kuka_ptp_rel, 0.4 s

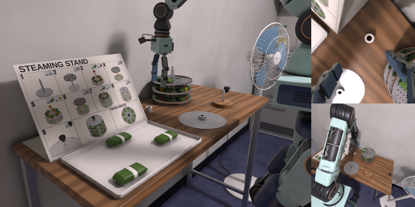R joints 4 38 14 95 -9 45 -42, 566 62 150, 4 4 -100, 81 -58 1, 99. Torso joints 403. Base. Camera 11 917 379, 53 -79 -31, -83 -56 1

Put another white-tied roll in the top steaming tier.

PTP_REL {A1 -12.70, A2 -0.41, A3 -3.96, A4 4.05, A5 2.19, A6 -6.57, A7 22.42}
